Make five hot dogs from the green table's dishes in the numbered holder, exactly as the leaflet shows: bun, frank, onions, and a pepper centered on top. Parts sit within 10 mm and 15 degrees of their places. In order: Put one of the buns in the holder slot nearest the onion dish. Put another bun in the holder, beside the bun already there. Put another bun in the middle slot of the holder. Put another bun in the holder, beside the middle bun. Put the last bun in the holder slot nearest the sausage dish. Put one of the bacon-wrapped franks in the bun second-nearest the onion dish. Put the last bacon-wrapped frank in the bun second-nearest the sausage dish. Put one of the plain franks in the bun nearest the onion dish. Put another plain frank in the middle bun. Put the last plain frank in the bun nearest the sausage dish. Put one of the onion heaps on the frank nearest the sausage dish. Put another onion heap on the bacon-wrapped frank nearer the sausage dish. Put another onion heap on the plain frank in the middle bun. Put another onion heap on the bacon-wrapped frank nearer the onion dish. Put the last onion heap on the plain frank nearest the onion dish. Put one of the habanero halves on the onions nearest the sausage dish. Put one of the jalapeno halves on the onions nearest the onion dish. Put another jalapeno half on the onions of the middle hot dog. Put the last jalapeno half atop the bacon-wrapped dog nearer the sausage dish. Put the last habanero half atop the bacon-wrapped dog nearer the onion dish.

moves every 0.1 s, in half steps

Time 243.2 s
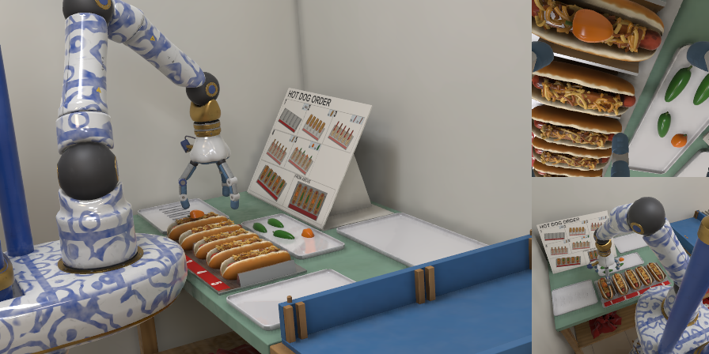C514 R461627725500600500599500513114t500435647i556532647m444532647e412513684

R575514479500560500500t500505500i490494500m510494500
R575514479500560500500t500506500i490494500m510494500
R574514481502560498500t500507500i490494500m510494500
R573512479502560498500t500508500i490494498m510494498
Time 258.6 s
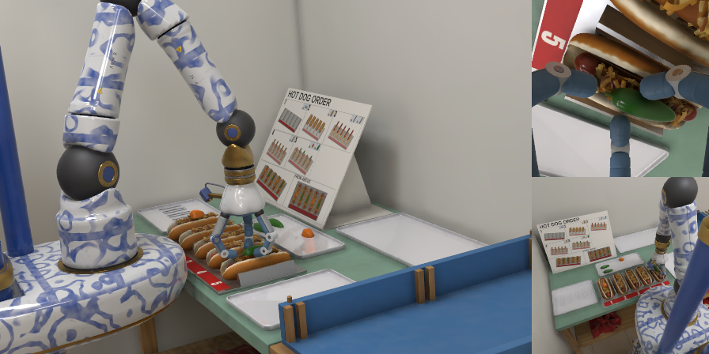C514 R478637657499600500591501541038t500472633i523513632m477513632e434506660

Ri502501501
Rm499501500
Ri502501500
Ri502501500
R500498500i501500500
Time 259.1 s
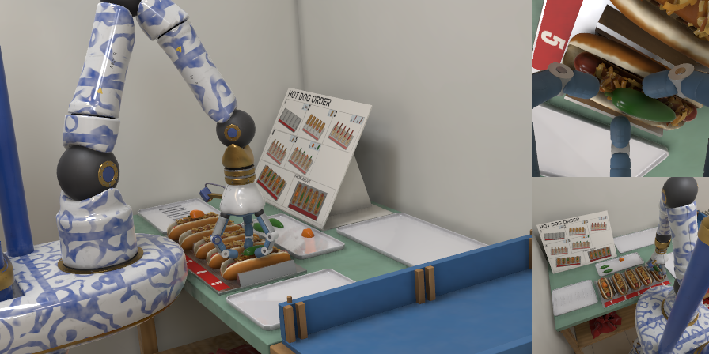C514 R478637657499600500591501541040t500473633i524514633m476514633e434506660

R500492500t500499500
R499482504500502500500t500502500i497499500m502499500
R502474518500510500500t500502499i497499499m503498499
R506472536500520500500t500502500i498499500m502499500
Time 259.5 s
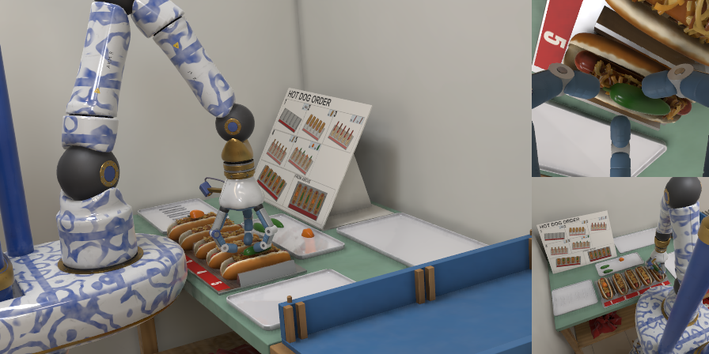C514 R478634658499600500592501538037t500474632i523513633m477513632e431505659

R510478561500532500500t500502499i497498498m503498498
R514486581500542500500t500504498i494496497m506497497e486510546
R515496595500548500500t500499500i499499500m501499500
R518502605500552498500i502501502m498501502
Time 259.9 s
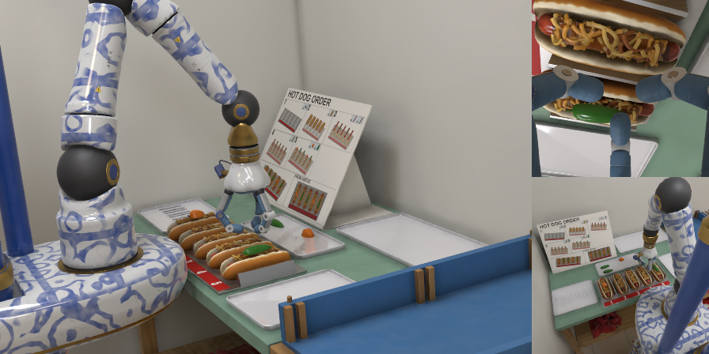C514 R481631675499600499600501510029t500477631i519511630m481511630e428507668

R518504607502554498500i503502502
R516504607502556498500t500499501
R516504607502556500500
R516506607502554500500
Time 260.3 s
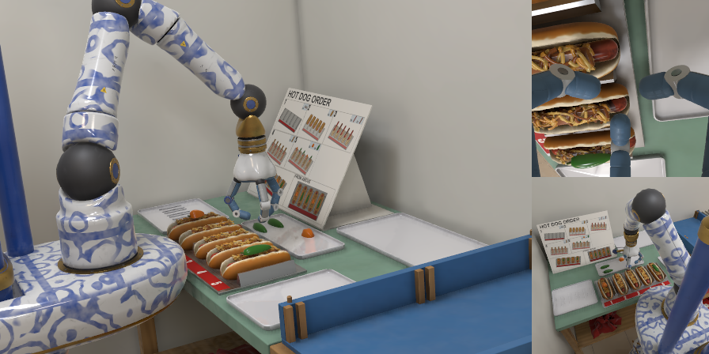C514 R484632698499600499595501469035t500474632i522512632m478513633e426515683

R518506607502554498500
R518504607502556498500e486554567
R518504607503556497500e490558564
R518506605503554497500
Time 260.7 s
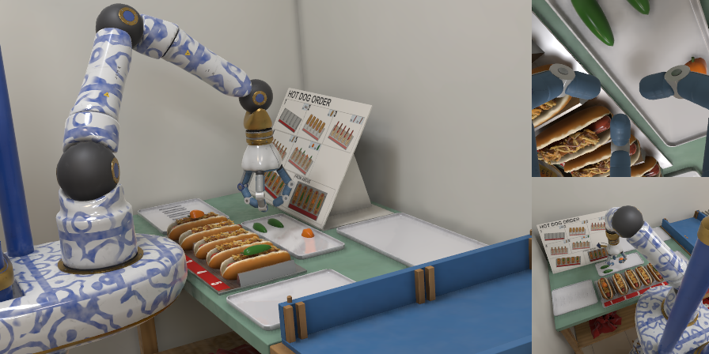C514 R488633721499600499574500433035t500474633i522513632m478513633e423526698

R515506595502548498500
R512504579502542500500
R511502557502530500500
R508502535504518499500
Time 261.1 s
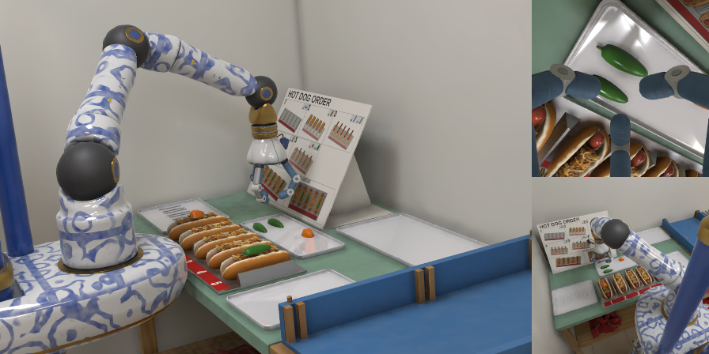C514 R490634738499600499551499414035t500474633i522513632m478513633e424537707

R504502516502508500500
hold
hold
R502500498502500500500
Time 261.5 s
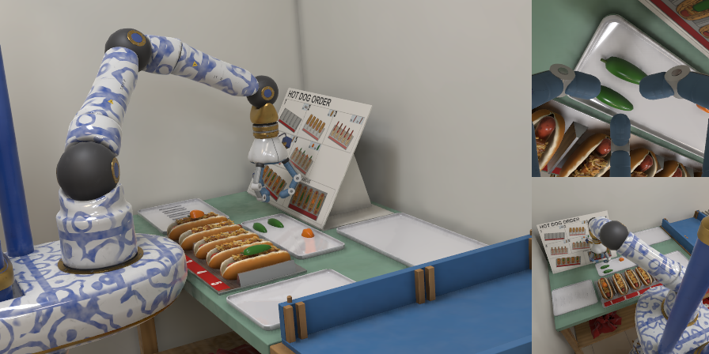C514 R491634740499600499547500412035t500474633i522513632m478513633e424538707

hold
R500504500
R500510500
R498522498
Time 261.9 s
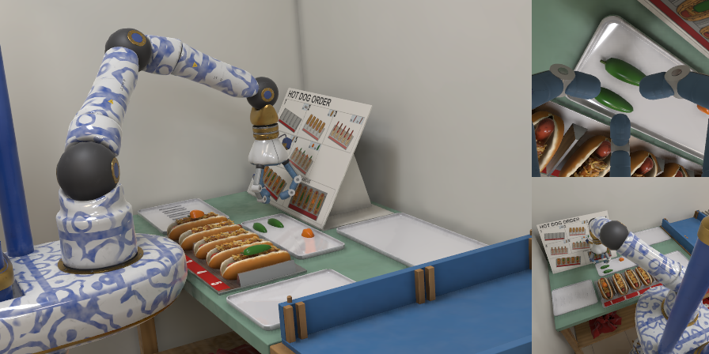C514 R491635740500600500547500412035t500474633i522513632m478513633e425538708

R496532499502500498500
R496536499
R498536498
R500530498500498500500
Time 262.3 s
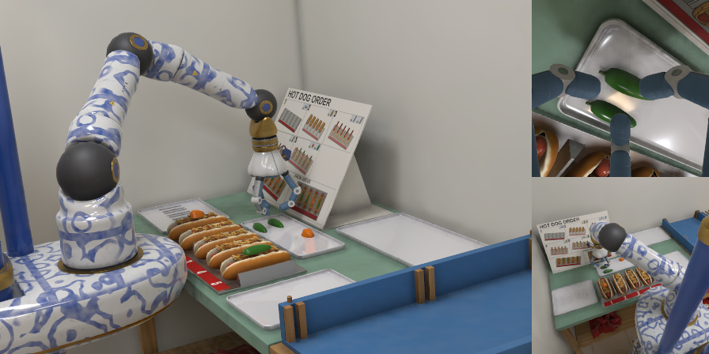C514 R490642740501600500547500412035t500474633i522513632m478513633e425541709

R500522498
R500516500
R500510500
hold
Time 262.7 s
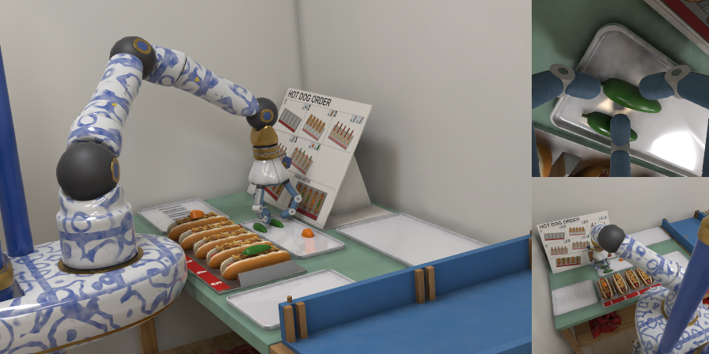C514 R490646740500600500548500412035t500474633i522513632m478513633e426542710

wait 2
Rt500502500i499499500m502499500
R500498500t500503499i497498499m503498498
Rt500503500i498499500m502499500
Rt500505500i496498500m504498500
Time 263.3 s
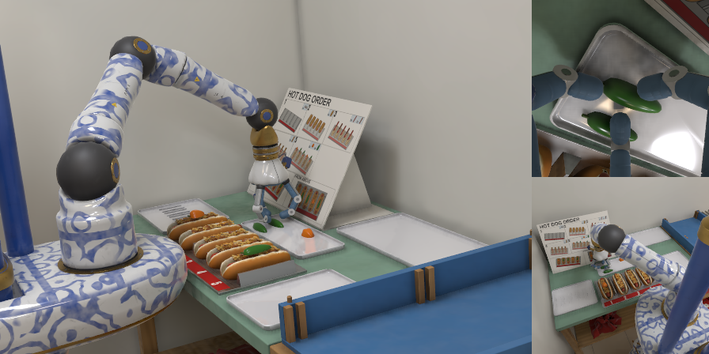C514 R490646740500600500548500412031t500476632i521512632m480512632e426542710

Ri496498501
Ri496498500m504498500
Rt500503500i496498500m504498500
Rt500499499i499499499m501499499
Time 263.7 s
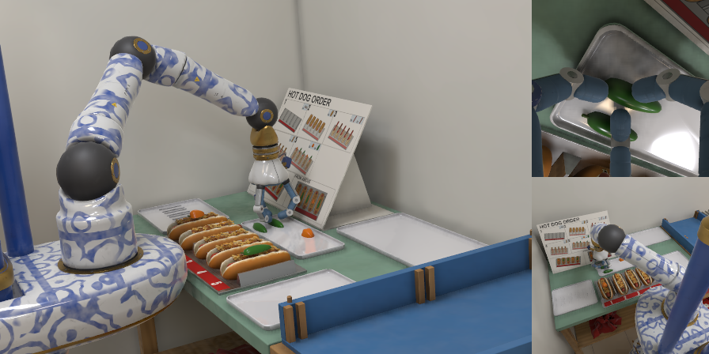C514 R490646740500600500548500412023t500480633i517510633m483510632e426542710

Rt500502499i496498498m504498498
Rt500499500i499500500m500499500
Rt500502500i497498499m503498499
Rt500501501i500500501m500500501
Rt500501500i499499500m501500500
Rt500503498i496498498m504498498
Rt500501500i501500501m499500501
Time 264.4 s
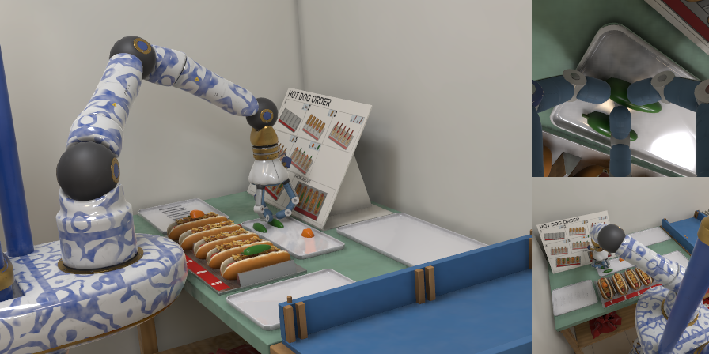C514 R490646740500600500548500412015t500483632i513507632m487508631e426542710

Ri502501501
R501500496
R504500491
R507500484m499501501e500500500
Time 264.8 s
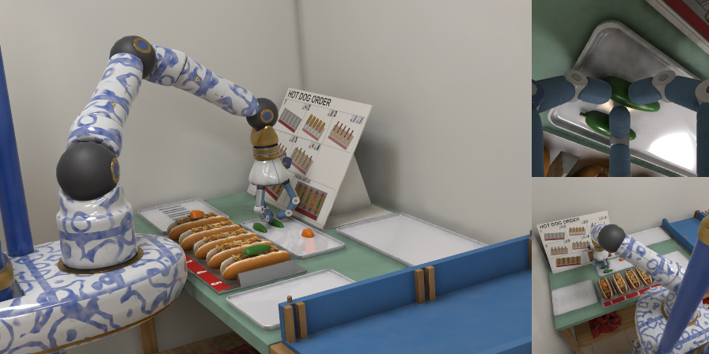C514 R490646739500600500548500412017t500483632i514508632m486508632e426542710

R510500479
R510500479
R510498479
R509498477
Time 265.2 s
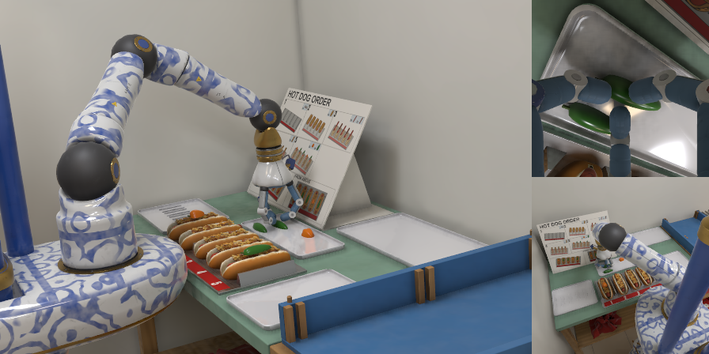C514 R492646734500600500548500412017t500483632i514508633m486508633e427541709

R509500477
R509500484
R506500488t500497500i503502500m497502500
R503500493t500490501i507504500m493505500
